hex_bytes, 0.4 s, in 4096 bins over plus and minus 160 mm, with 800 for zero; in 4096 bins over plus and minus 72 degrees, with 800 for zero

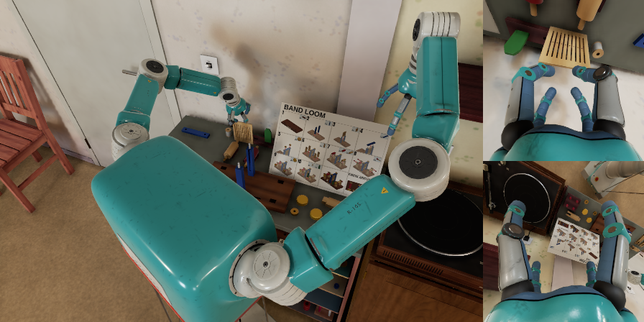R 352 570 668, 0 100 0, -69 0 73, 126, tips 0 -73 123, 72 0 123, 0 72 123, -72 0 123. L -79 970 1200, 17 92 36, -81 33 -48, 39, tips 0 27 123, 26 0 123, 0 -26 123, -27 0 123. Base. Camera 1125, -6 72 69, 100 8 0

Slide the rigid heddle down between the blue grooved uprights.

80080080080080080000080080080080080080080080080080080080080C80D84880A7FB90DAF1800800800800800800800800800800800800800800800
